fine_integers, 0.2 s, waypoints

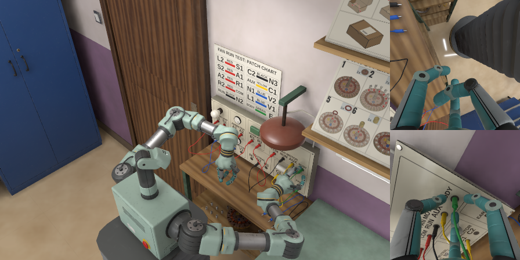R 700 -221 221, 100 0 -3, -3 0 -100, 39, tips 0 -28 147, 24 14 147, -24 13 147. L 409 -12 228, -24 -6 -97, -94 -25 25, 28, tips 0 -28 102, 17 -9 146, -17 -10 147. Base. Camera -454 -900 1551, 49 60 -63, 74 -67 -7
70011,-22054,22077,-12368,12295,-11959,3931,0,-2766,14667,2420,1409,14693,-2373,1348,14669,40905,-1186,22793,23245,-17858,-2295,2849,0,-2804,10210,1710,-939,14645,-1656,-969,14675,0,0,0

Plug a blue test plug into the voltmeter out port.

67133,-22079,22401,-12353,12245,-11938,3924,0,-2777,14666,2437,1405,14688,-2411,1357,14679,41125,-1482,22370,23211,-17921,-2221,2858,0,-2803,10202,1704,-914,14687,-1642,-971,14679,12,1,4
